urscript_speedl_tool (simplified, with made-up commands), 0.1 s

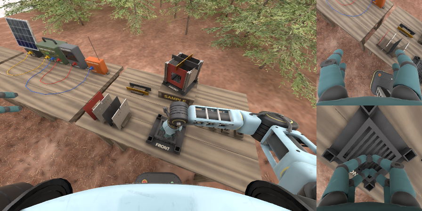R 61 534 224, -5 99 11, 91 0 42, 8, tips 19 -12 131, 19 13 131, -19 5 130, -19 -6 130. L -438 215 149, -14 80 58, 95 -6 31, 112, tips 19 66 131, 19 -66 131, -19 -66 131, -19 66 131. Base. Camera 596, 0 80 60, 100 0 0

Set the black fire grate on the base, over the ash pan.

right: speedl(in_tool([-0.002, 0.004, 0.013, 0.00, 0.00, 0.00]), a=5)
right: rq_move(255)
right: set_thumb([0.000, 0.000, 0.000])
right: set_index([0.000, 0.000, 0.000])
right: set_middle([0.000, 0.000, 0.000])
right: set_ring([0.000, 0.000, 0.000])
left: speedl(in_tool([0.000, 0.000, 0.000, 0.00, 0.00, 0.00]), a=5)
left: rq_move(0)
left: set_thumb([0.000, 0.000, 0.000])
left: set_index([0.000, 0.000, 0.000])
left: set_middle([0.000, 0.000, 0.000])
left: set_ring([0.000, 0.000, 0.000])
set_base([0.000, 0.000, 0.00])
